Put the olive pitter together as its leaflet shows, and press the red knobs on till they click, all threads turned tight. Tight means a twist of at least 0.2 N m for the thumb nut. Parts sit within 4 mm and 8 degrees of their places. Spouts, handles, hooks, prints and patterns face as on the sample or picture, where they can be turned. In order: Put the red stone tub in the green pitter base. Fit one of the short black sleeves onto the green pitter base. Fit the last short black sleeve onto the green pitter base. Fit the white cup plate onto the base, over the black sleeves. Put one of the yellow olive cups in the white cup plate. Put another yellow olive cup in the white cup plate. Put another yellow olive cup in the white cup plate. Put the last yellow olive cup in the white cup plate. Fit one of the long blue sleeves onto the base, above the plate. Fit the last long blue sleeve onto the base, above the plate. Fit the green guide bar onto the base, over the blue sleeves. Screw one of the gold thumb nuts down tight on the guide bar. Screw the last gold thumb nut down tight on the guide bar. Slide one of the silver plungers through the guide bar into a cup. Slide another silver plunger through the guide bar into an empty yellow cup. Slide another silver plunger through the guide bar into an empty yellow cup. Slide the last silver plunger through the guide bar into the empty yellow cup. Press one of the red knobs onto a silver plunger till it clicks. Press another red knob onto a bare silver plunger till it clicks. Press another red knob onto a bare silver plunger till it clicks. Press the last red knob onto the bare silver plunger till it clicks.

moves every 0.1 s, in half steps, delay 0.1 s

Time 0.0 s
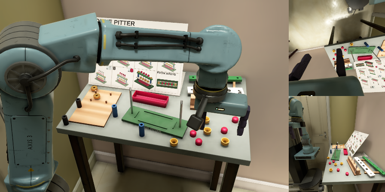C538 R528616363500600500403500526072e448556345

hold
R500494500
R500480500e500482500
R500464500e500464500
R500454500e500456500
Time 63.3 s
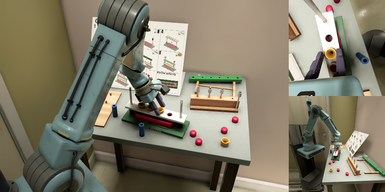C538 R506669438545586478457500410035e483561398

R513450493501500501500
R529430484503500503500
R549424473503500506500
R563432468503500509500
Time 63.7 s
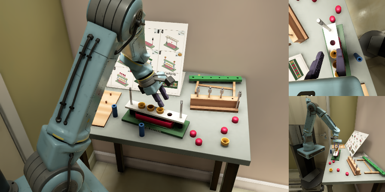C538 R510657436544587480457500410035e479555390

R576452462504500510500e511484438
R587474455507500510500
R587506455505500512500
R585534456504500510503
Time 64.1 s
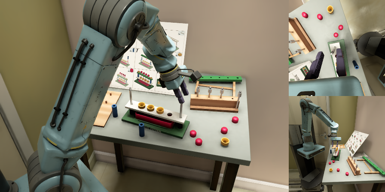C538 R528648427537591483457500410035e481551377

R581556460505500509500
R575564460505500509500
R572568463505500509500
R571572464503500509500
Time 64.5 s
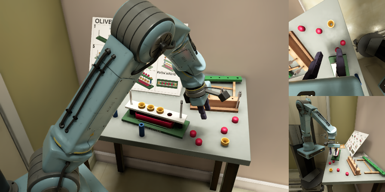C538 R545660417530594486457500410038e494557372

R563568468504500507500
R555562471504500507500e559548481
R540546479e544538483
R524530488501500501500
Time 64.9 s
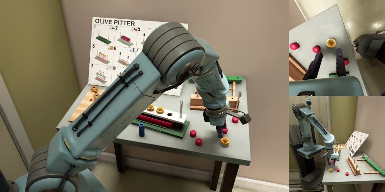C538 R559676410524596488457500410038e510570368

R513514493
R506504497
hold
hold
R500502500
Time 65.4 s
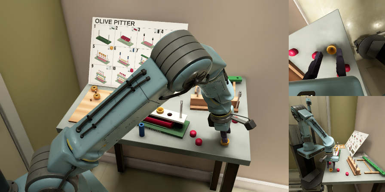C538 R561678409524596489457500410038e512572368

R499514501
R499524501
R500526503
R503520503
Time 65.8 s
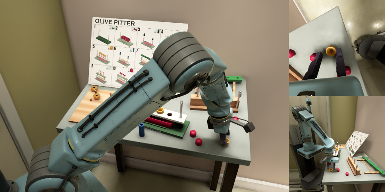C538 R561681409524596488457500410038e513573369

R503512503
hold
R500500500
R500500500500500500487
hold
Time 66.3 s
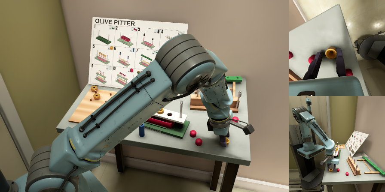C538 R561684410524596489457500410038e514575370

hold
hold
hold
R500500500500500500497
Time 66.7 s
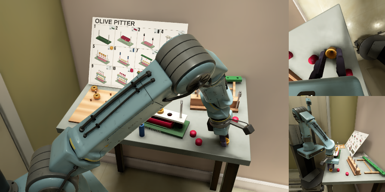C538 R561684410524596488457500410027e514575370

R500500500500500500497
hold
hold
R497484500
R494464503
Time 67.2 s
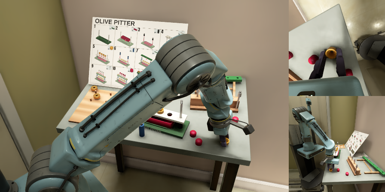C538 R561683410524596488457500410027e514575370

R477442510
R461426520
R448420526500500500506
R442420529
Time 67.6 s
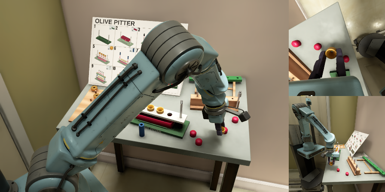C538 R555669413524596489457500410028e508568369

R439422532
R438424533
R432428536
R428436537e448468502
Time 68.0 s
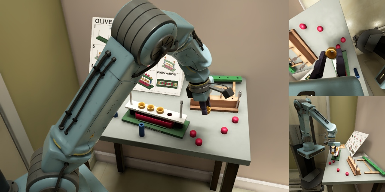C538 R541652420524596489457500410027e494557369

R424446541e453474505
R419458542
R422486540
R429518536
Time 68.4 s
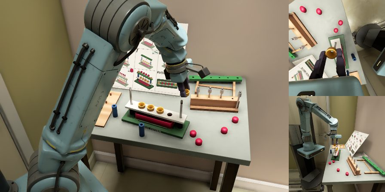C538 R522642430524596489457500410027e481550372

R451556527
R473584515
R490586507
R497576503
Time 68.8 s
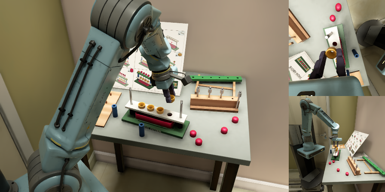C538 R514655434524596488457500410027e484553378

R500552500
R500532500
R500514500
R500504500
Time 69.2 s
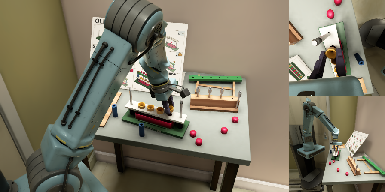C538 R514665435524596489457500410027e489558383

hold
hold
hold
R501504499
R500508500
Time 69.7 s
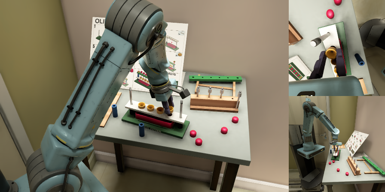C538 R514666434524596489457500410027e490558384

R500512500
R499512499
R499510499
R499510501
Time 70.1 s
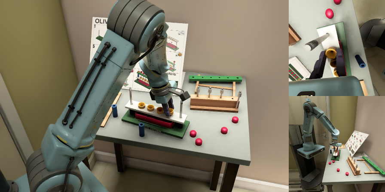C538 R514668434524596489457500410027e490559384

R500512500
R500508500
R500502500
hold
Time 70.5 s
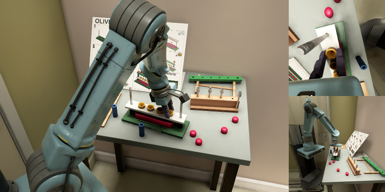C538 R514670434524596489457500410027e491560386

hold
R500500500500500500510
R500500500500500500508
hold
hold
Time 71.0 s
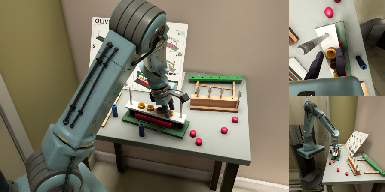C538 R514670434524596489457500410035e491560386

hold
R500500497
R499496496
R499482499
R496470498e491486481
R483462494501500501500
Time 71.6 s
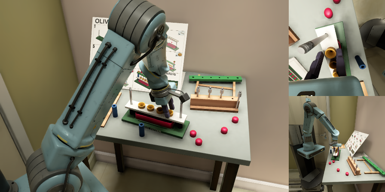C538 R514667434524596489457500410035e490558383

R465460489501500504500
R437466482503500506500
R419476477505500509500
R407482477505500512500
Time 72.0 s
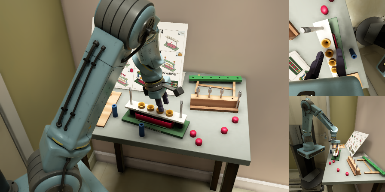C538 R506660432521597490457500410035e484553379

R404486485504500513500
R405492507505500512500
R406500525505500512497
R415510546504500513500
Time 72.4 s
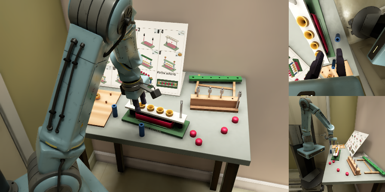C538 R485657429513599495457501410035e474547375

R427518562504500513500
R438526574505500512500
R445530573507500510497e529538566
R458536558504500507500e525538562
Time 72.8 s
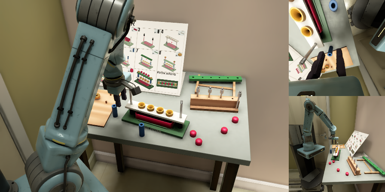C538 R468660442505600498457500410032e476551386

R470538541503500506500e515534551
R482532525
R494522511
R500510503
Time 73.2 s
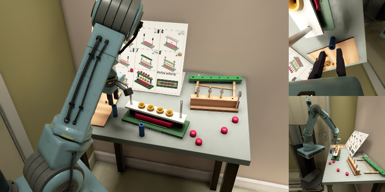C538 R461668452500600500457500410029e480559397

R500502500
hold
hold
R500510500
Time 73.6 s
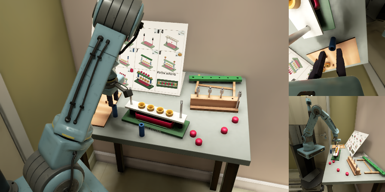C538 R461669452500600500457500410029e480559398

R500522500
R501528501
R501528501
R501522501
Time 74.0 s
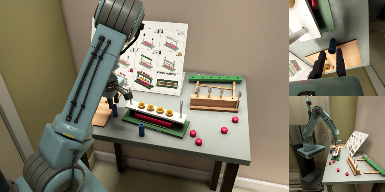C538 R461674452500600500457500410029e481562402

R501518501
R501510501
hold
hold
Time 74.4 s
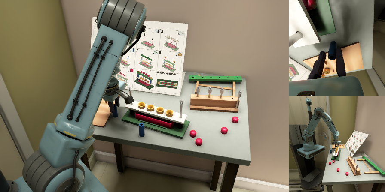C538 R461677453500600500457500410029e481563404

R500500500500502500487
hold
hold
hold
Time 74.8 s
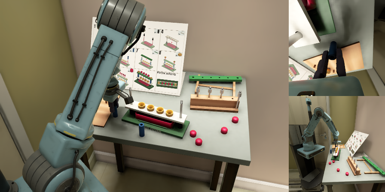C538 R461677453500600500457500410019e481563404

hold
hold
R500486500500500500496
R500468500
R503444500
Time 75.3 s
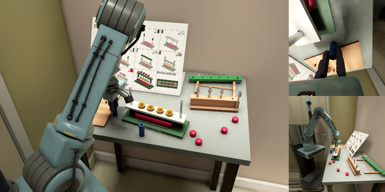C538 R461675453500600500457500410019e481563403

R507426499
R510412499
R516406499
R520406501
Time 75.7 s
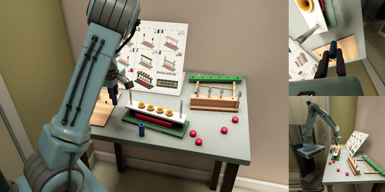C538 R463658453500600500456501410019e478555393

R523410501
R527426500
R533446500e500490470
R541472500
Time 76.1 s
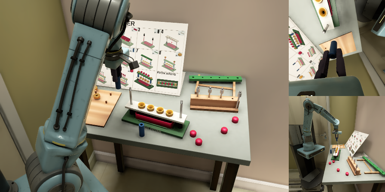C538 R470638453500600500456501410018e474549380

R548496499
R541508500
R527510500
R511506500
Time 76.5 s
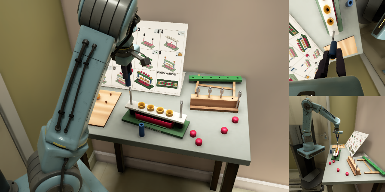C538 R478639452500600500456500410018e478550379

hold
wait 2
R500504500
R500510500
R500512500500500497500
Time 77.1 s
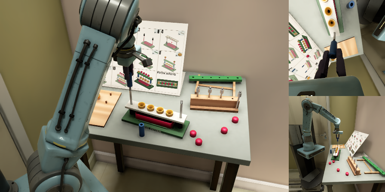C538 R479639452500600500456500410018e478550379

R500512500
R500510500500500500500
R501508499
R500504500
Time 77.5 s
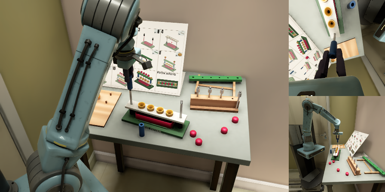C538 R479642452501600500457501410018e479551380

hold
hold
hold
R500512500
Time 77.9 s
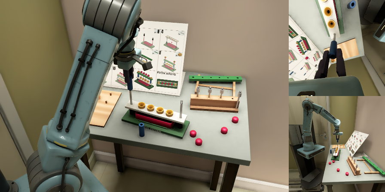C538 R479643452501600500456501410018e479551381

R500528500
R501546501
R500558500
R500558500
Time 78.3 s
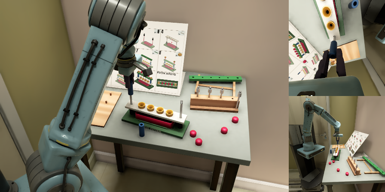C538 R479650452501600500456500410018e481553383

R499552499
R500538500
R500522500500500500510
R500510500500500500508
